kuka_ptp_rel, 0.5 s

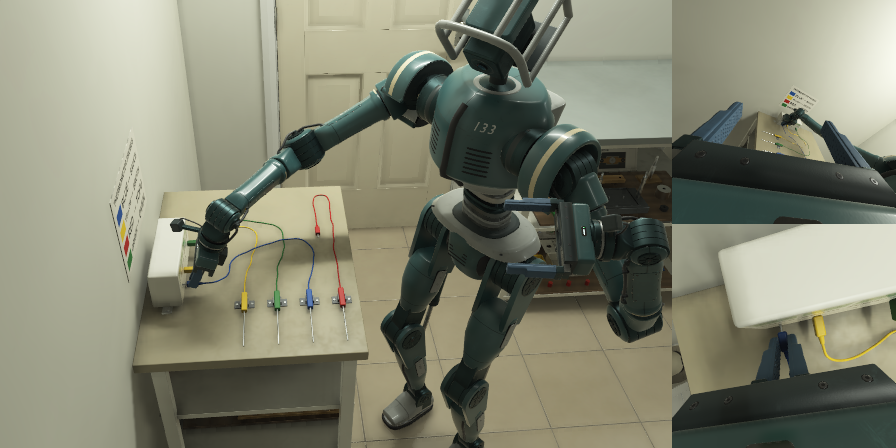R joints 59 21 -55 52 -145 75 56, 664 -276 53, 34 -21 -92, -53 -85 0, 12. L joints 3 47 54 128 -68 76 3, 354 337 461, 72 -69 -7, -64 -69 34, 110. Torso joints 488. Base. Camera 1094 806 1144, -48 -61 -63, -80 60 3

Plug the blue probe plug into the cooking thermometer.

R: PTP_REL {A1 1.95, A2 -2.00, A3 0.13, A4 -6.31, A5 0.58, A6 -2.45, A7 -2.88}
R: GRIP(0.0)
L: PTP_REL {A1 0.05, A2 0.14, A3 -0.35, A4 -0.04, A5 -0.16, A6 -0.22, A7 0.01}
